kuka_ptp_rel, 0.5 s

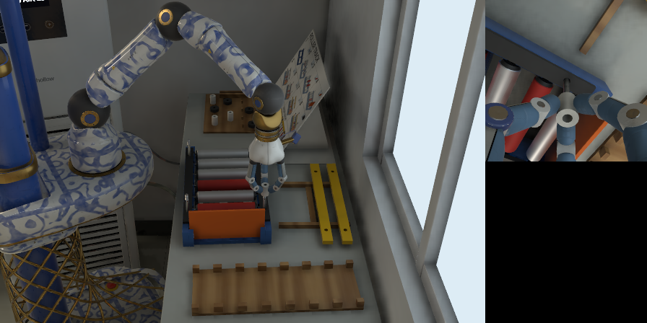R joints 16 42 -52 90 34 66 42, 376 -390 133, -1 -1 -100, -46 -89 1, 15, tips 0 -15 146, 14 8 146, -13 8 146. Torso joints 493. Base. Camera -302 -1437 1071, 41 71 -57, 87 -50 0

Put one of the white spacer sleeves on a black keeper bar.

PTP_REL {A1 0.98, A2 2.04, A3 1.90, A4 1.94, A5 1.80, A6 -3.72, A7 -1.35}
GRIP(0.6)
